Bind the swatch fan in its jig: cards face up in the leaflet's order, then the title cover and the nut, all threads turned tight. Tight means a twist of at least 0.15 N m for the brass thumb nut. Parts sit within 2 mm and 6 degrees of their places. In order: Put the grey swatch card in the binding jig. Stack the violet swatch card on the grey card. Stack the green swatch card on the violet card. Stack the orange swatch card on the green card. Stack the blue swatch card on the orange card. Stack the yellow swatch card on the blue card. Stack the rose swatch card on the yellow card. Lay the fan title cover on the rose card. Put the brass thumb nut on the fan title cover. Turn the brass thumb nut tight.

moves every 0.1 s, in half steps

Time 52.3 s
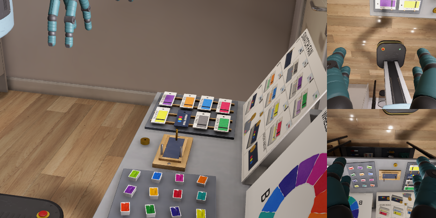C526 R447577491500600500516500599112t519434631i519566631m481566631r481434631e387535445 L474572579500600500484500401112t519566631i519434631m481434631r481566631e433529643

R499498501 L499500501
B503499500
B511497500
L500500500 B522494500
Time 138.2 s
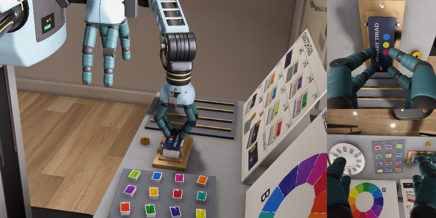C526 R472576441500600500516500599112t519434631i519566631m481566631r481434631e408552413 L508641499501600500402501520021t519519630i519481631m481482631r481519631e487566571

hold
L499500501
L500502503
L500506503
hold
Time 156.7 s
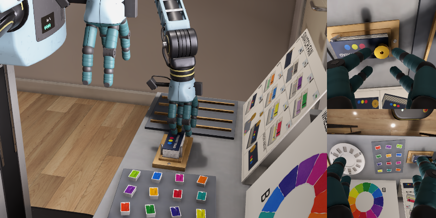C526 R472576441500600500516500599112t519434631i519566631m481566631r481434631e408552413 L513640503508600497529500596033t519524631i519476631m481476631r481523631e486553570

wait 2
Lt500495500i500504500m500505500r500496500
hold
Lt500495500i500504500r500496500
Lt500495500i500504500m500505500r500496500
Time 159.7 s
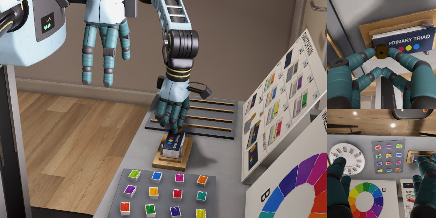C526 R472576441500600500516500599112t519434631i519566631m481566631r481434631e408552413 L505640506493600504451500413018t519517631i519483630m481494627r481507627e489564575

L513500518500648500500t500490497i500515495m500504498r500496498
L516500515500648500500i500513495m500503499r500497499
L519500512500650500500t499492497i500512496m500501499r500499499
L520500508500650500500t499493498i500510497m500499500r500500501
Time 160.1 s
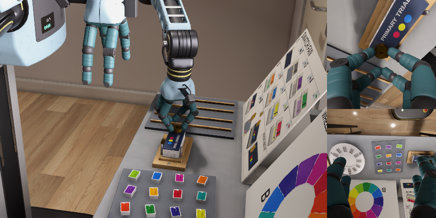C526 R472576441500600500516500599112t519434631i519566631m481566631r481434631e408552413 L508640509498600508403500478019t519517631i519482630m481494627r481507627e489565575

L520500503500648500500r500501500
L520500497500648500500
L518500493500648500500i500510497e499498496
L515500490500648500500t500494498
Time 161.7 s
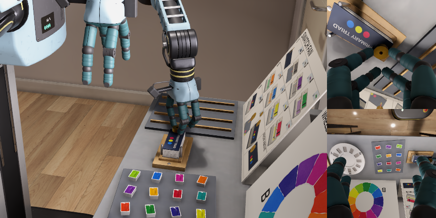C526 R472576441500600500516500599112t519434631i519566631m481566631r481434631e408552413 L513641506507600504460499592024t519519631i519479631m481491628r481509628e489565575

Lm500488502r500512502
Lt500503500i500498500m500489502r500511502
Lm500492502r500507502
L497498506499474499500r500505501
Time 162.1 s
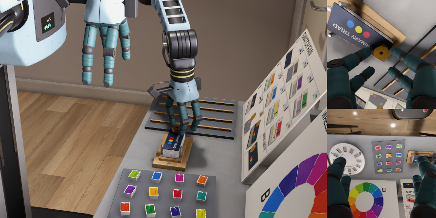C526 R472576441500600500516500599112t519434631i519566631m481566631r481434631e408552413 L513641506508600504460499592033t519524631i519475631m481479630r481521630e489565575

L492494511499428499500r500503501
L488494516500384500500
L482494516500358500500
L479496513500348500500m500499500
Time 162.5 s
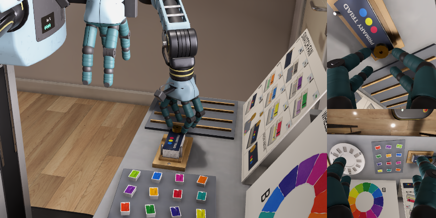C526 R472576441500600500516500599112t519434631i519566631m481566631r481434631e408552413 L512640508505600507420500561033t519524631i519476631m481477631r481524631e489565576

L478498509500346500500
L476498505500344500500
L477500500500344500500e500498494
L476498496501344501500e499496496
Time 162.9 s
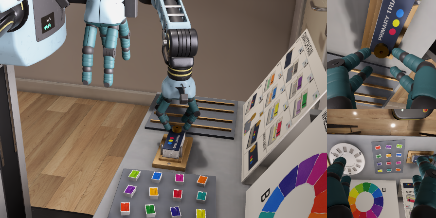C526 R472576441500600500516500599112t519434631i519566631m481566631r481434631e408552413 L508640508498600508402500478033t519524631i519476631m481476631r481524631e489565576

L479498490501344501500e499496496
L481498488500344500500e500498497
Re501498501 L486500483500344500500e499496496
L490500482500344500500
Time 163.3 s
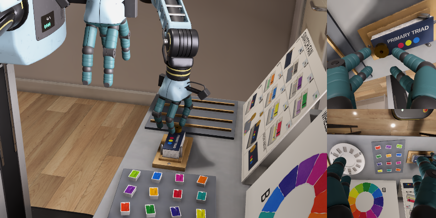C526 R472576441500600500516500599112t519434631i519566631m481566631r481434631e408551413 L505640506493600504454500411033t519524631i519476631m481476631r481524631e489564575

L494498480500344500500
L500498480500344500500
L505498480500344500500
L508498483500344500500
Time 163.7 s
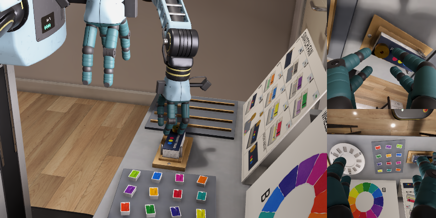C526 R472576441500600500516500599112t519434631i519566631m481566631r481434631e408552414 L505640502492600497539500408033t519524631i519476631m481476631r481524631e489563575

L514498486500342500500
L518498490500342500500
L520498494500344500500
L521498498500344500500
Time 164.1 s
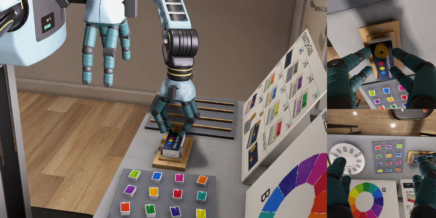C526 R472576441500600500516500599112t519434631i519566631m481566631r481434631e408551414 L508640500498600492596500471033t519524631i519476631m481476631r481524631e488560574

L520498503500344500500e493478487
L518500507500344500500e491476483
L517500511500344500500e490476482
L516500515500346500500e488476480
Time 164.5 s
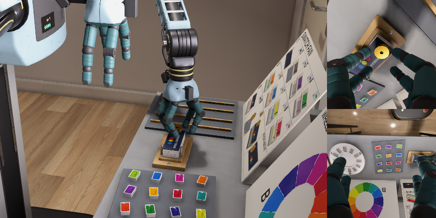C526 R472576441500600500516500599112t519434631i519566631m481566631r481434631e408551413 L511640500505600493584500555033t519524631i519476631m481476631r481524631e487556572

L513500518500350500500e488478483
L509500520500368500500
L506500517500396500500
L502500513500430500500
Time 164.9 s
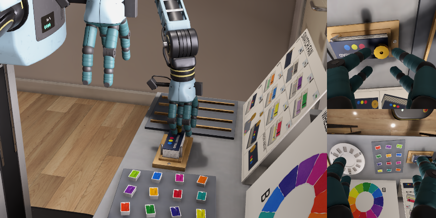C526 R472576441500600500516500599112t519434631i519566631m481566631r481434631e408551413 L513640503508600498523500597033t519524631i519476631m481476631r481524631e486553570

L500498508500460500500
hold
hold
hold
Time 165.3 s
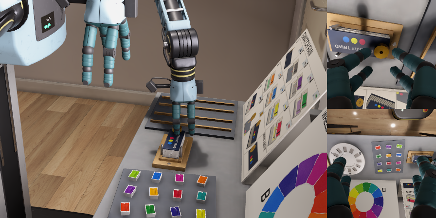C526 R472576441500600500516500599112t519434631i519566631m481566631r481434631e408551413 L514640504508600500505500600033t519524631i519476631m481476631r481524631e485552569

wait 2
Lt500495500i500505500m500504500r500495500
hold
Lm500504500
Lt500496500i500505500m500504500r500496500
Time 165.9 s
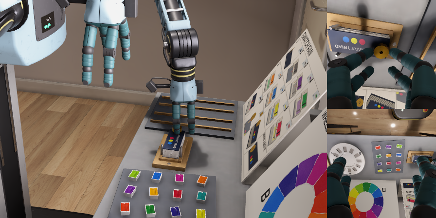C526 R472576441500600500516500599112t519434631i519566631m481566631r481434631e408551413 L514640504508600500505500600024t519520631i519480631m481479631r481520631e485552569

Lm500504500r500497500
Lt500493498i500511497m500510497r500489497
Lt500486494i500522490m500521491r500479491
L499500501t500481491i500530484m500527486r500473485
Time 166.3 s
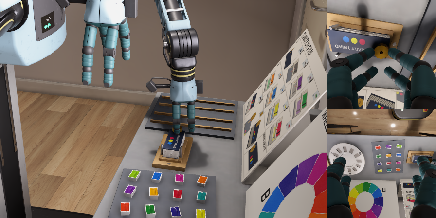C526 R472576441500600500516500599112t519434631i519566631m481566631r481434631e408551413 L514640504508600500505500600019t519517630i519482631m481489628r481510628e485552569

L497500500500504497500t500483492i500528486m500518490r500482490
L496500499500524497500t500483493i500527487m500513493r500487493
L496500496499548499500t500484494i500526488m500512494r500488494
L493500490500584500500
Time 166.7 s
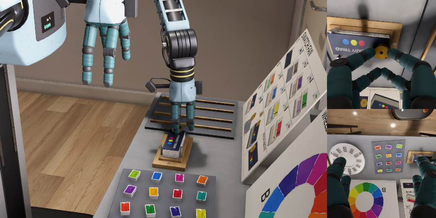C526 R472576441500600500516500599112t519434631i519566631m481566631r481434631e408551413 L514641503509600499516500599018t519516630i519483630m481494626r481505626e485552570

L491500486500614500500i500525489m500511495r500489494
L487500485500636500500t500485494i500524489r500489495
L484500488500646500500i500523490m500510495r500490495
L480500492500652500500t500486495i500522491m500509496r500491496
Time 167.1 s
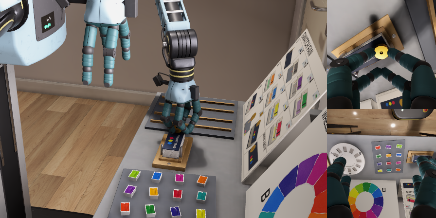C526 R472576441500600500516500599112t519434631i519566631m481566631r481434631e408551413 L512641501506600494575500566018t519517630i519483630m481494627r481505627e487556572

L477500495497654500500t500487495i500521491m500508496r500492496
L476500499497654500500t500487496i500521492m500507497
L476500505497654500500t500488496i500520492r500493497
L478500509500654500500
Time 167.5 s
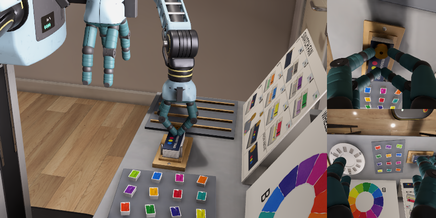C526 R472576441500600500516500599112t519434631i519566631m481566631r481434631e408551413 L508641500499600491599500486018t519517630i519482631m481493627r481505627e488560574

L479500513500654500500t500489496i500518493m500506498r500494498
L480500517500654500500i500517494m500504498r500496498
L485500521499654501500t500490497i500516494
L489500523499656501500i500515495m500503499r500497499
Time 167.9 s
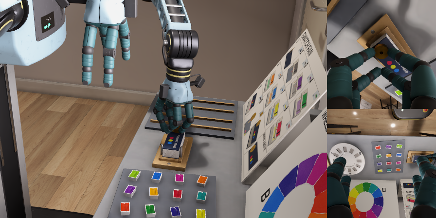C526 R472576441500600500516500599112t519434631i519566631m481566631r481434631e408551413 L505641502493600496554500416019t519517630i519482631m481493627r481506627e489563575

L493500524499656501500t500491497i500514495m500502499r500498499
L499500524499656499500t500492497m500501499r500499499
L503500525499654499500t500492498i500513496m500501500
L509500522500654500500i500512496m500501500r500499500
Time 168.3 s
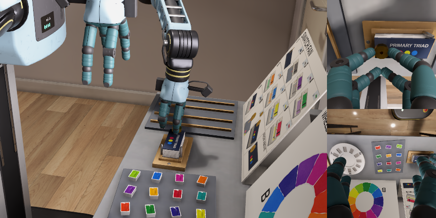C526 R472576441500600500516500599112t519434631i519566631m481566631r481434631e408551413 L505641505492600502470500405019t519517631i519482631m481493627r481506627e489565575

L512500520500654500500t500491497i500514495m500502499r500498499e500500494
L516500515500654500500t500491497i500513495e498498493
L519500512500654500500t500492498i500512496m500501500r500499500
L520500508500654500500t500493498i500511496m500499500r500501500
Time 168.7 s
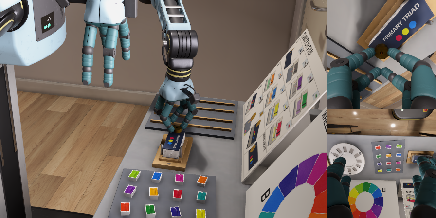C526 R472576441500600500516500599112t519434631i519566631m481566631r481434631e408551414 L507641508497600508408500460019t519517631i519482631m481493628r481506627e489565575

L521500504500656500500
L520502500500656500500i500510497
L518502495500656500500
L515500490500654500500i500512496m500501500r500499500
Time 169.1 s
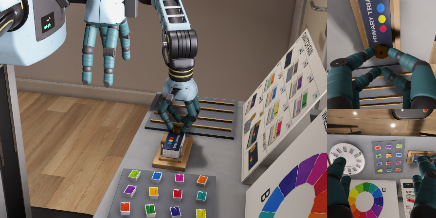C526 R472576441500600500516500599112t519434631i519566631m481566631r481434631e408551414 L511641508504600507411500545019t519517631i519482631m481492628r481507628e489565575

L513500487500646500500t500492497i500513495m500502499r500498499
L507500490500606500500i500514495
L503500494500560500500i500513495
Li500514495
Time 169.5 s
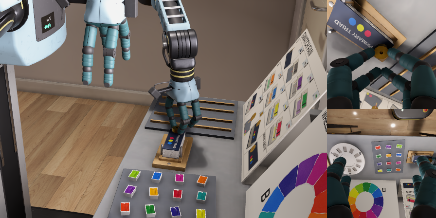C526 R472576441500600500516500599112t519434631i519566631m481566631r481434631e408551413 L513641506507600504456500590019t519517630i519482631m481492627r481507627e489566576

L499500501t500491497i500515494m500503499r500497499
Lt500490497i500516494m500504499r500496499
hold
Lt500495498i500508497m500502499r500498499
Lt500501500i500499500m500499500r500501500
Lt500502500i500498500m500497500r500503500
Lt500504500i500496500m500495500r500505500
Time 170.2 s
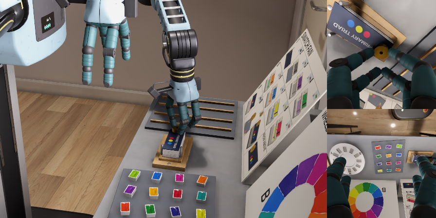C526 R472576441500600500516500599112t519434631i519566631m481566631r481434631e408551413 L513641506507600504459500591022t519518631i519480631m481492628r481507628e489566576

Lt500506500i500494500m500490501r500511501
Lm500489502r500512502
Li500498500m500490503r500511503
Lm500493502r500508502
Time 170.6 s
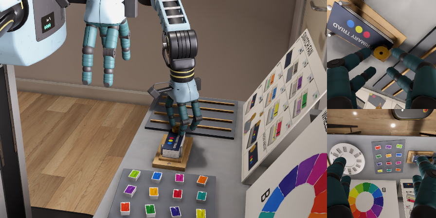C526 R472576441500600500516500599112t519434631i519566631m481566631r481434631e408551413 L513641506507600504459500591033t519524631i519475631m481481629r481518629e489566576

L497498506500474500500m500495502r500505502
L492494511500428500500
L488494516501386499500
L482494516501360499500r500501500e500492494
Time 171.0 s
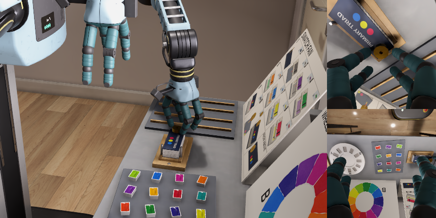C526 R472576441500600500516500599112t519434631i519566631m481566631r481434631e408551413 L512640507506600506433500575033t519524631i519476631m481477631r481523631e489566576

L479496513501348499500e498492493
L478498509500346500500
L476498505500344500500
L476500499500344500500
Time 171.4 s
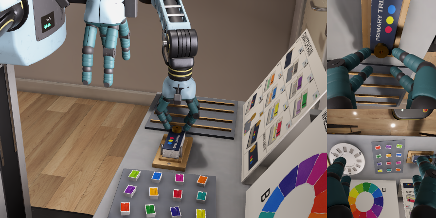C526 R472576441500600500516500599112t519434631i519566631m481566631r481434631e408551413 L509640509500600509400500499033t519524631i519476631m481477631r481524631e489565575

L477498495500344500500
L479498490500344500500
L483498486500344500500
L487500485500344500500
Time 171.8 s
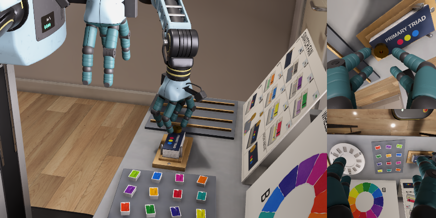C526 R472576441500600500516500599112t519434631i519566631m481566631r481434631e408551413 L506640507493600505437500423033t519524631i519476631m481477631r481524631e489565575

Re500500500 L491500483501344501500e499492496
L495500482501344501500
L500498480500344500500
L505498480500344500500
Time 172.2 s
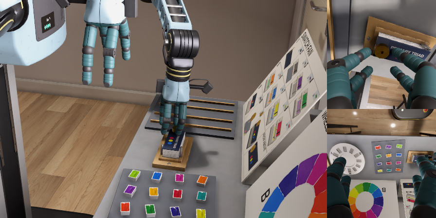C526 R472576441500600500516500599112t519434631i519566631m481566631r481434631e408551413 L505640503491600499519500402033t519524631i519476631m481477631r481524631e489563575

L508498483500344500500
L512498484500344500500
L515498490500346500500
L518498493500346500500
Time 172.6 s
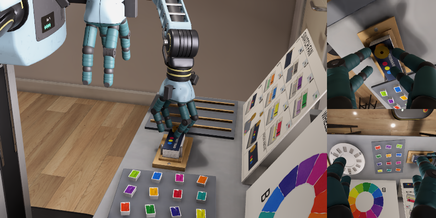C526 R472576441500600500516500599112t519434631i519566631m481566631r481434631e408551414 L507640500496600492587500451033t519524631i519476631m481477631r481524631e488561574

L521498498500344500500
L520498503500344500500
L520498508500344500500
L519500512500344500500e488472480
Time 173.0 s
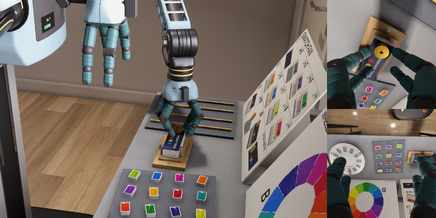C526 R472576441500600500516500599112t519434631i519566631m481566631r481434631e408551414 L511640500503600492594500535033t519524631i519476631m481477631r481524631e488558573

L517500517500346500500e488474480
L513500518500352500500
L507500518500370500500
L506500517500396500500
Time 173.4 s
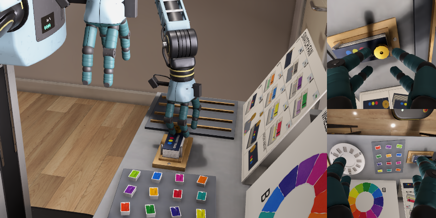C526 R472576441500600500516500599112t519434631i519566631m481566631r481434631e408551414 L513640502508600497537500593033t519524631i519476631m481477631r481524631e486554571

L502500513500428500500
L500500508500460500500
hold
hold
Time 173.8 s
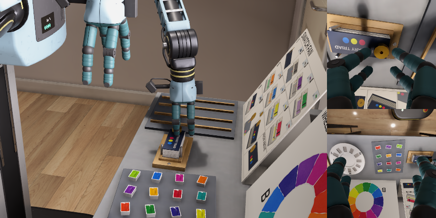C526 R472576441500600500516500599112t519434631i519566631m481566631r481434631e408551414 L514641504508600499507500600033t519524631i519476631m481477631r481524631e485553570

hold
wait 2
L499498501t500496500i500505500m500505500r500495500
hold
Lt500496500i500505500m500505500
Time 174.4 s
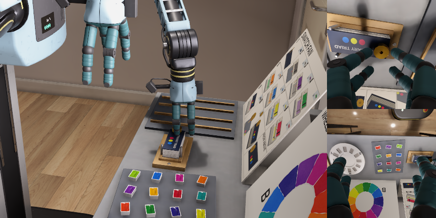C526 R472576441500600500516500599112t519434631i519566631m481566631r481434631e408551414 L514641504508600499506500600027t519522631i519479631m481479631r481521631e485553570

Lt500496500i500505500m500504500r500495500
Lt500496500
Lt500499500i500503499m500503499r500498499
Lt500493497i500514494m500514494r500488495
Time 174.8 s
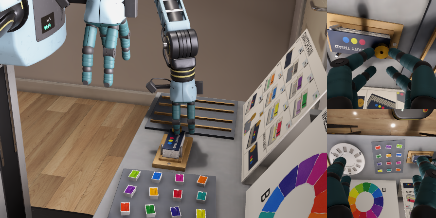C526 R472576441500600500516500599112t519434631i519566631m481566631r481434631e408551414 L514641504508600499506500600021t519519631i519481631m481483631r481517631e485553570

Lt500485494i500525488m500524488r500477489
L497498503500504500500t500482491i500530484m500527485r500474486
L497498500500522500500i500529485m500518490r500482490
L496500496500548500500t500482493m500517491r500483491
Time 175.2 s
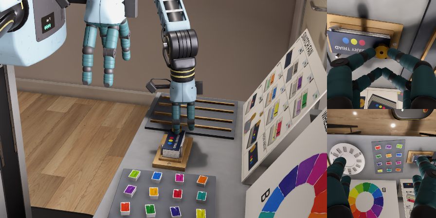C526 R472576441500600500516500599112t519434631i519566631m481566631r481434631e408551414 L514641504508600499509500600017t519516629i519483630m481496626r481506626e485553570

L493500490500584500500t500483493m500516491
L491500486500614500500
L487500485499636499500t500483493i500528486m500515491r500484491
L484500488499646499500t500484494i500527487m500514492r500485492
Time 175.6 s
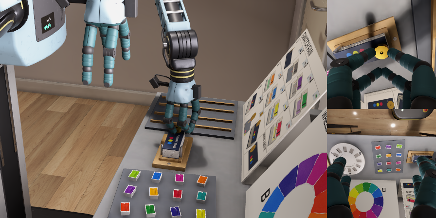C526 R472576441500600500516500599112t519434631i519566631m481566631r481434631e408551414 L513641501507600495560500580017t519517629i519484630m481495626r481506627e487555571

L480500492499652499500t500485494i500526488m500513493r500486493
L477498495500654500500t500486495i500525489r500487494
L476498499500654500500i500524489m500512494
L477498503499654501500i500523490r500488494
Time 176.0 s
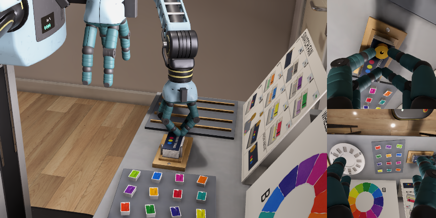C526 R472576441500600500516500599112t519434631i519566631m481566631r481434631e408551414 L509641500501600492600500507017t519517630i519484630m481495627r481506627e488559573

L478500509497654500500t499487495m500511494r500489494
L479500513497654500500t499488496i500521491m500510495r500490495
L480500517497656500500m500509495r500491495
L486500520500656500500i500520492m500509496r500492496
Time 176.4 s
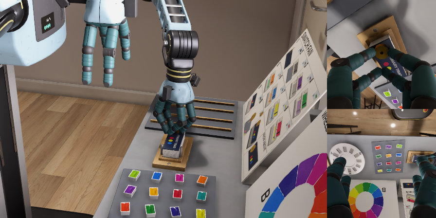C526 R472576441500600500516500599112t519434631i519566631m481566631r481434631e408551414 L506641501494600494570500429018t518517630i519483631m481495627r481506627e489563575

L489500523500656500500t500489496i500519492m500508496
L493500524500654500500r500493496
L499500524499654501500t500490497i500518493m500507497r500493497e500504497
L502500524499654501500
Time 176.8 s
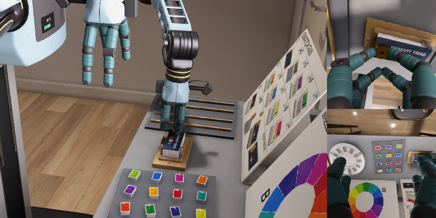C526 R472576441500600500516500599112t519434631i519566631m481566631r481434631e408551414 L505641505491600501491500400018t518517630i519484631m481495627r481507627e489565575

L507500521499654501500i500517493r500494497
L512500520500654500500m500506497
L516500515500656500500t500491497i500516494m500505497r500495497
L519500512500656500500i500515494m500505498r500495498
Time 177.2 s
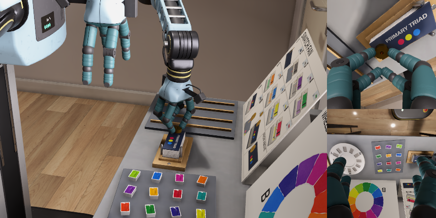C526 R472576441500600500516500599112t519434631i519566631m481566631r481434631e408551414 L507641508495600507419500442018t518517630i519483631m481495627r481507628e489565575

L520500508500656500500m500504498r500496498
L520500503499654501500
L518500498499654501500i500515495
L518500495500654500500
